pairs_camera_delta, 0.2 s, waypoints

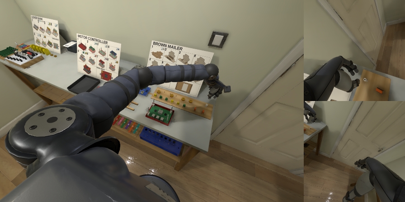R 545 275 151, 0 64 77, 62 -60 50, 96, tips 15 -12 123, 21 106 124, 4 106 125, -13 107 122, -28 104 102. L 358 -28 688, -1 64 77, -91 31 -27, 17, tips 15 -31 124, 24 -63 126, 6 -62 125, -10 -40 66, -21 -39 60. Base. Head 38 50. Camera 622, 0 -64 -77

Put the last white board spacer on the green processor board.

R: position x=-1 y=-1 z=+0 | L: position x=+1 y=+31 z=+41 rotation rx=+0.4 ry=+0.3 rz=-0.5 grip=+1 thumb thumb_x=+0 thumb_y=+1 thumb_z=+0 ring ring_x=+0 ring_y=+0 ring_z=-1 little little_x=+0 little_y=+0 little_z=-1 | base forward=+0 left=+0 turn_left=+0.1 | head pan=-0.2 tilt=+0.0
